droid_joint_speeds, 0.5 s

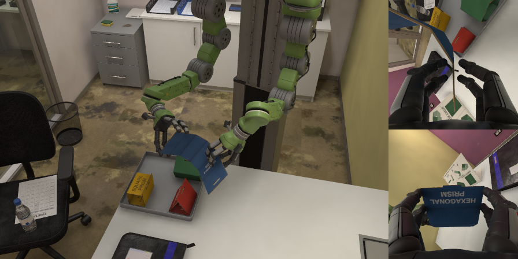R joints 7 -20 52 69 95 -78 96, 584 -39 344, 55 82 -19, 36 -43 -83, 113, tips 19 -66 148, 18 64 147, -18 64 148, -18 -65 148. L joints 4 -14 46 88 69 -121 8, 533 113 283, 36 -43 -83, -67 50 -55, 21, tips 18 17 146, 18 -19 146, -18 -19 146, -18 17 146. Torso joints 832. Base. Camera 1363 602 1250, -63 -44 -64, -55 83 -2

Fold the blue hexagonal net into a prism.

[0.13, -0.12, 0.05, 0.10, 0.09, -0.16, 0.04, 0.22, 0.000, 0.000, 0.000, 0.000, 0.000, 0.000, 0.000, 0.000, 0.000, 0.000, 0.000, 0.000, 0.00, 0.00, 0.00, 0.00, 0.00, 0.00, 0.00, 0.84, 0.000, 0.000, 0.000, 0.000, 0.005, -0.001, 0.000, 0.002, 0.001, 0.000, 0.000, 0.000, 0.000, 0.000, 0.000, 0.000]
